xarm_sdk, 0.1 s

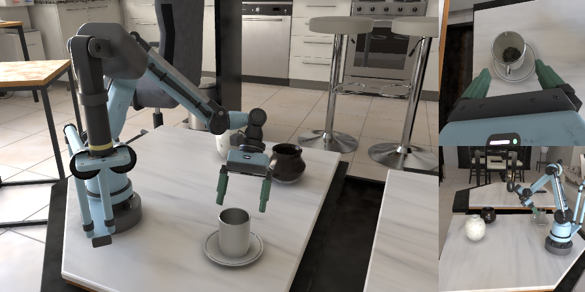R 291 -199 98, -40 -50 -77, -78 63 0, 94. Camera 1 -884 578, 30 86 -41, 94 -34 -2
arm.set_servo_cartesian([291.2, -199.1, 97.5, -179.7, -39.9, -129.1])
arm.set_gripper_position(850)

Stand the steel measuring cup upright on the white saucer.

arm.set_servo_cartesian([299.6, -188.0, 132.5, -179.7, -39.9, -129.1])
